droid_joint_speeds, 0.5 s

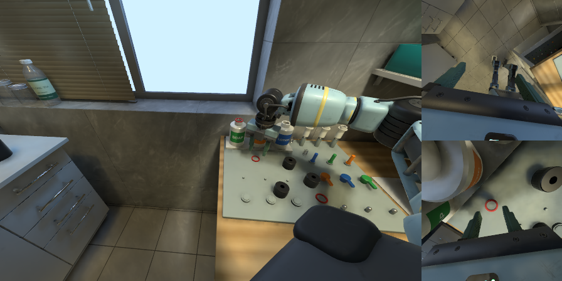R joints 136 72 -108 97 -86 85 -88, 495 -462 63, 0 0 -100, -93 -37 0, 47. L joints 15 136 53 113 141 -94 53, 362 236 351, 0 0 -100, 0 -100 0, 110. Torso joints 340. Base. Head -33 36. Camera 209 -47 456, 68 -44 -59, -54 -84 0

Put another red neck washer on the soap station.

[-0.15, -0.02, -0.03, -0.03, -0.04, -0.15, -0.02, 0.57, 0.00, 0.00, 0.00, 0.00, 0.00, 0.00, 0.00, 0.00, 0.000, 0.000, 0.000, 0.000, 0.00, 0.00]
